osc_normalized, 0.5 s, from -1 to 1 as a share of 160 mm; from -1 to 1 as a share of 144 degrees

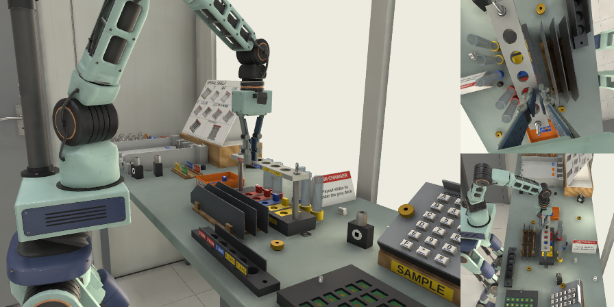R 446 -23 160, 0 0 -100, -100 -8 0, 9. Base. Camera -27 -887 383, 42 88 -21, 90 -43 0

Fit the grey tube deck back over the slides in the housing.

[-0.004, 0.003, -0.505, 0.000, 0.000, 0.000, 1.00, 0.000, 0.000, 0.000]
